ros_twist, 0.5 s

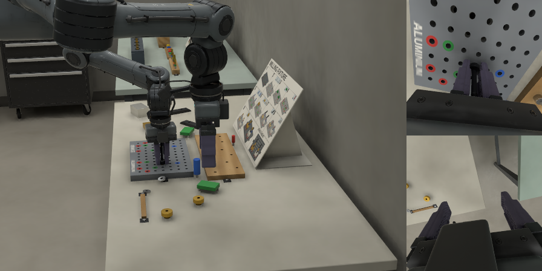R 401 -355 307, 0 0 -100, 0 -100 0, 94. L 279 252 35, 0 0 -100, 98 18 0, 18. Base. Camera 349 -1533 793, 3 93 -35, 100 -4 -2

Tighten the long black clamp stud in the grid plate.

right_twist: {linear: {x: 0.000, y: 0.000, z: 0.000}, angular: {x: 0.00, y: 0.00, z: 0.00}}
right_gripper: {position: 0.094}
left_twist: {linear: {x: -0.002, y: 0.001, z: -0.001}, angular: {x: 0.00, y: 0.00, z: -1.56}}
left_gripper: {position: 0.000}
cmd_vel: {linear: {x: 0.000, y: 0.000}, angular: {z: 0.000}}
